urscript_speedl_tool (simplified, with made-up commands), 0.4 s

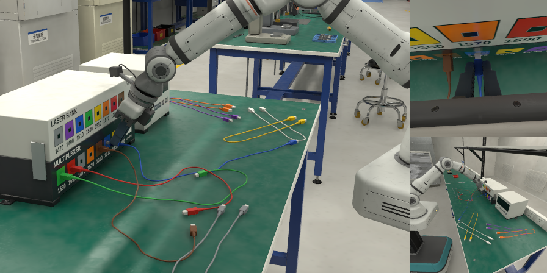R -204 453 1309, -48 87 12, 26 1 97, 11. Base. Camera 521, 1 32 95, 100 -3 0

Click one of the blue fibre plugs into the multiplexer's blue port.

speedl(in_tool([0.026, 0.001, 0.017, -0.01, 0.00, 0.00]), a=5)
rq_move(254)
set_base([0.000, 0.000, 0.000])
